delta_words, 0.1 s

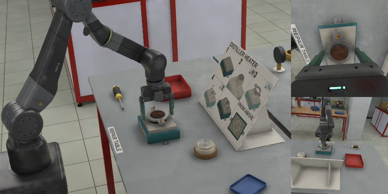R -20 929 1653, 0 100 0, 97 0 24, 102. Base. Camera 1007, -3 46 89, 100 7 0

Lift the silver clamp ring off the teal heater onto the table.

R left 1 up 1 close 40 B500500500
